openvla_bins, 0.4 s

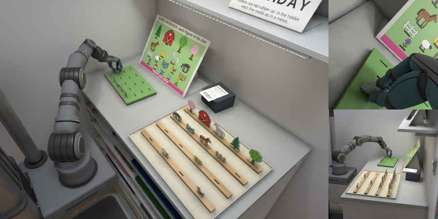R -269 -220 1320, 9 71 69, 90 -36 26, 0, tips 14 32 104, 19 43 106, 4 45 105. Base. Camera 769, -1 -73 -68

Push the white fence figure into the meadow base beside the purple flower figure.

128 128 128 128 128 128 18 127 123 129 129 132 129 128 132 129 128 128 128
